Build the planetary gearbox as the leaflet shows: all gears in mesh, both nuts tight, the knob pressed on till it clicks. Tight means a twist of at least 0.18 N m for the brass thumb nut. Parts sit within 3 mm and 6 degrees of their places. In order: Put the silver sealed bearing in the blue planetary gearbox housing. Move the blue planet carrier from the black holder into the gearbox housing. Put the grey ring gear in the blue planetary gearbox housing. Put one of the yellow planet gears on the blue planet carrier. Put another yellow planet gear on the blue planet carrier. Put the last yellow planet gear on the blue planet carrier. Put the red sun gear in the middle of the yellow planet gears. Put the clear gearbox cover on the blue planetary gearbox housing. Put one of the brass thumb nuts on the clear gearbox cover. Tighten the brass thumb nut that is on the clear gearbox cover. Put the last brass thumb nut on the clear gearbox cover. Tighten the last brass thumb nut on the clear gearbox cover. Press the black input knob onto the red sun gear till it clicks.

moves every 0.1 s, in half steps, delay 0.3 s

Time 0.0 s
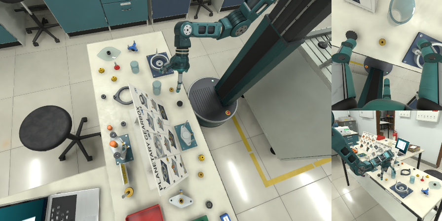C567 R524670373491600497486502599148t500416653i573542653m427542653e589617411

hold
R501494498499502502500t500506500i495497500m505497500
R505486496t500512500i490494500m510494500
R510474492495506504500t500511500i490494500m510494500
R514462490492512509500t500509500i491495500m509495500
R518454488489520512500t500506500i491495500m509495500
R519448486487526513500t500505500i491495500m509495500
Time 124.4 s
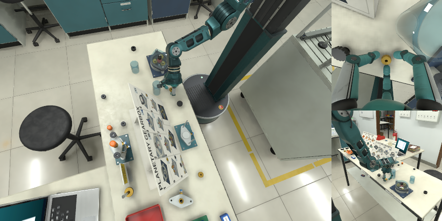C567 R520691366499600499487500599034t500475652i522513652m478513652e573610412

hold
Rt500497501i499499502m497502501
Rt500501499i500500501m501499499
Rt500507497i493496496m509495496
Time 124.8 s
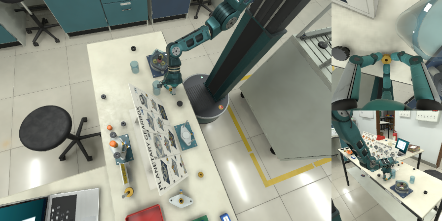C567 R520691366499600499487501599024t500480652i518510652m482510652e573610412

Rt500513495i487493493m515492493
R500498500t500511496
R500490500t500511496i488493494m513492494
R500478500t500511495m514492493
R503458503497496503500
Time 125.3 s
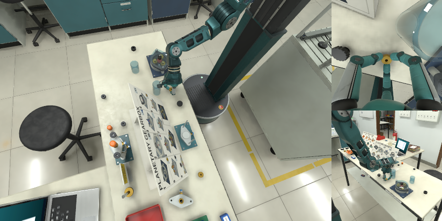C567 R520691366499600499487500599021t500481652i516509651m484509651e573610412

R505440510495490509500t500512494i487493493
R512424528489484517500i486492492m516491491
R520422549487482523500t500514493i484491491m518490490
R530448577490482526500t500515492i483490490m519489489
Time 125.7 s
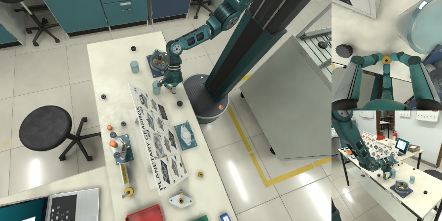C567 R520685366498600498485502599020t500481652i516509651m484509651e577612415

R530476598493484526500
R513494607498486523500t500515493
R492498607504490517500
R473498606510494507500
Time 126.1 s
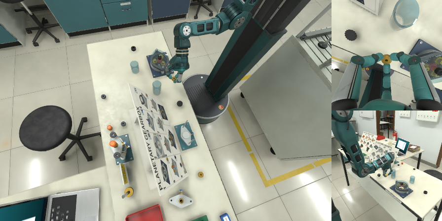C567 R524672378482598489472506596020t500482652i515509651m484509651e594617425

R463498605514496499500
R453498601515494489500
R446498597516494480500
R431498586513494474500i484491491
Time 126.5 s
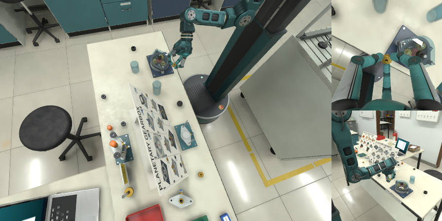C567 R522671400473596490466500594020t500482652i515509651m484509651e596617428

R418498574510492471500
R419496556506492476500
R432494541503494481500
R456496527502498489500
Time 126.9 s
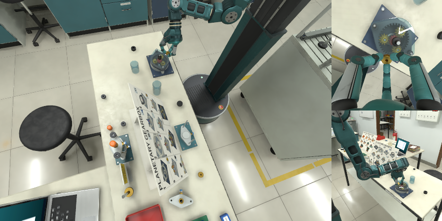C567 R510671419487599497461497592020t500482652i515509651m484509651e572611431

R474496517
R489498506501500499500
hold
hold
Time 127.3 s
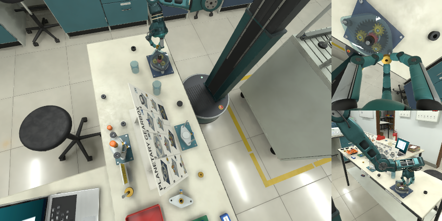C567 R498670427500600499458500591020t500482652i515509651m484509651e555602435

hold
hold
R501504501
R501508501
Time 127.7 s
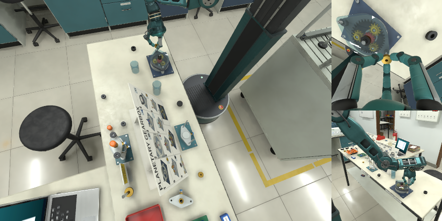C567 R497670427500600500457500590020t500482652i515509651m484509651e554601435

R501512501
R500516500
R500518500
R500516500
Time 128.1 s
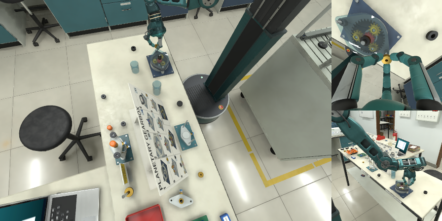C567 R497671428500600500458500591020t500482652i515509651m484509651e554601435

R500510500t500516492i485492492m519490489
hold
hold
R499504501500540500500
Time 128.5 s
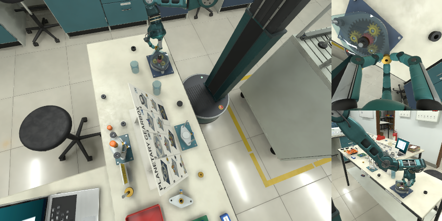C567 R498674428500600500457500590020t500482652i515509651m484509651e553600435

R499504501500580500500
R500502500500600500500
R500502500500602500500
R500504500499604501500
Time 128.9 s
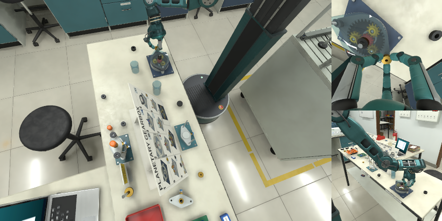C567 R498675428500600500474500597020t500482652i515509651m484509651e558604435

R500504500499604501500
R500502500501602501500m520490488
R500502500501602501500
R500504500500604500500
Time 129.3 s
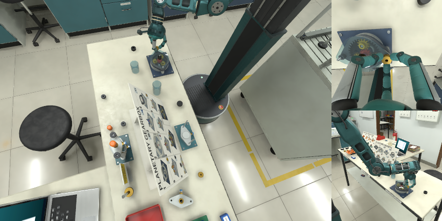C567 R498675428500600499545500589020t500482651i516509651m484509651e572611433

R500502500499596501500
R500502500500562503500
hold
hold
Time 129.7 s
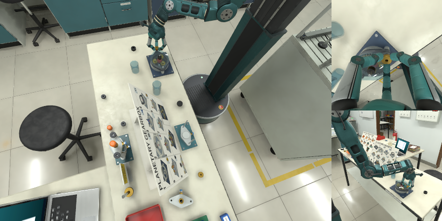C567 R498674428500600499593500537020t500482651i516509651m484509651e580614429

Rm520490488
Rt500512495i488494495m515492492
Rt500504499i496498499m505497498
R500500500t500499500i501500500m499500500
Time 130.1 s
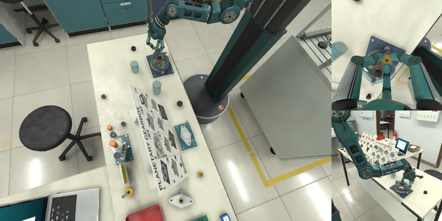C567 R498674428499600500598501519021t500481652i516509652m483510652e581614429

Rt500499500
R500500500t500498499i501501499m499501499
R499492499t500498500i502501500m499501500
R499486499t500496500i503502500m497502500
R499482499t500497500
R500484500500494500500i503501500
R500490500501458499500t500498500m498501500
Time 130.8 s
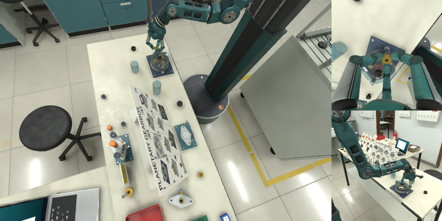C567 R497673427499600500598501519026t500479652i518511652m481511651e581614429

R499496501501420499500i502501501m498501501
R499498501500396500500t500498501
R499500501499390499500
R497500500500388500500
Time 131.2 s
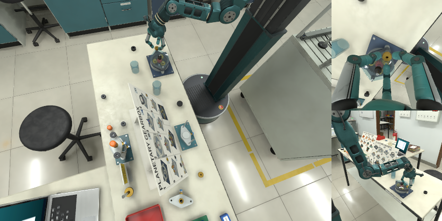C567 R498671427500600501592500538032t500475652i521512652m479512652e579614430

R497500500500388500500
R500500500500388500500
R500498500499388499500
R500498500499388499500
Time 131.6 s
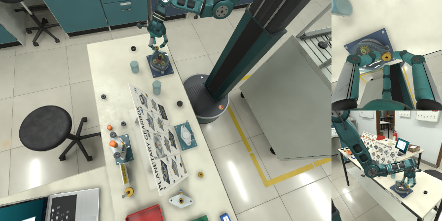C567 R497671427499600501538500592035t500474653i522513653m477513652e568609434

R499500501501394499500
R500500500501430499500
R500498497499470499500
hold
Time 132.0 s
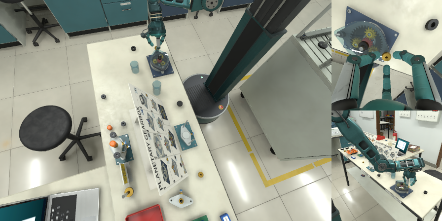C567 R497671428499600499460500592035t500474653i522513653m477513652e554601435

hold
Rt500503500i498499500m502499500
Rt500508500i493496500m507496500
Rt500508500i495497500m509495500
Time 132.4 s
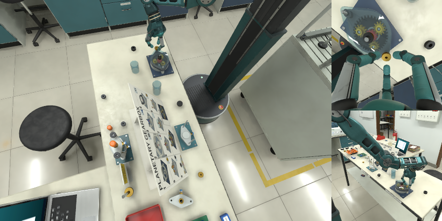C567 R497671427500600499441501581035t500474653i522513653m477513652e551599434

Ri495497500m505497500
hold
Rt500508497i490494495m509495495
Rt500502500i498499500m502499500
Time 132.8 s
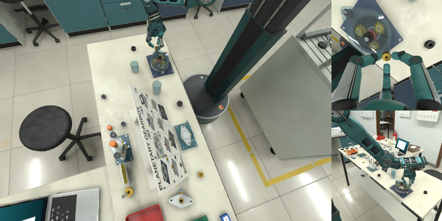C567 R497671427500600499441501581022t500481653i517510653m484509653e551599434

Rt500505498i493496497m507496497
R500502500t500512494i485491491m515491491
R500510500t500499501i502501501m498501501
R500518500501504501500
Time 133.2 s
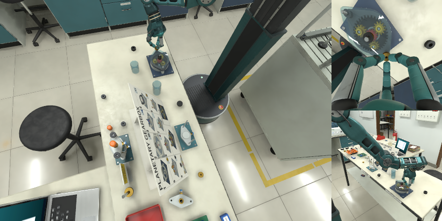C567 R497671427500600499441501581010t500486652i512507651m489507651e551599434

R500514500501540501500t500494503
R499510501500582500500t500495502i504502502m496502502
R499510501499606499500t500494503i504502503m496503503
R500512500499614499500t500493503i504503503m495503503
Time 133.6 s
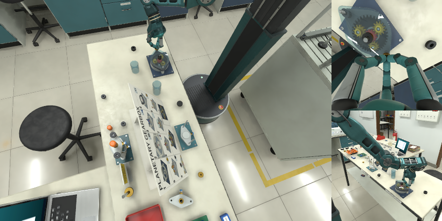C567 R497672427499600500444500583006t500489650i510506650m490506650e553600435

R501512499500614500500t500493503i505503503
R501512499500614500500t500493503i506503503m494503503
R501512499500614500500t500492503i507504503
R503512497500612500500t500493503m493504503
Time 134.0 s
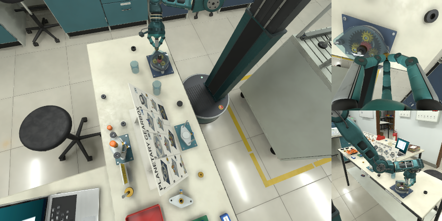C567 R497672428500600500515500599007t500488651i510506651m489506651e566608434

R503512497500608500500t500501500i508504504m493504504
R501510496499604501500t500504499i508505504
R501504496499574501500i508505504m492504504
R501496496i508505504
